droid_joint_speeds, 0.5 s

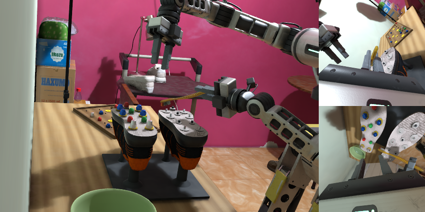R joints 104 16 -94 55 -66 72 -86, 605 -31 1136, 18 43 -88, -79 -47 -39, 40. L joints 24 27 -39 116 -127 28 -86, 468 -28 1056, 54 -84 -7, -29 -11 -95, 7. Torso joints 460. Base. Camera 920 1096 1350, -27 -92 -28, -96 24 12

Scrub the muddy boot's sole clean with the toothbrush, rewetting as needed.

[0.00, 0.00, 0.00, 0.00, 0.00, 0.00, 0.00, 0.64, 0.12, -0.05, 0.53, -0.15, -0.08, 0.29, 0.57, 1.00, 0.000, 0.000, 0.000, 0.000]
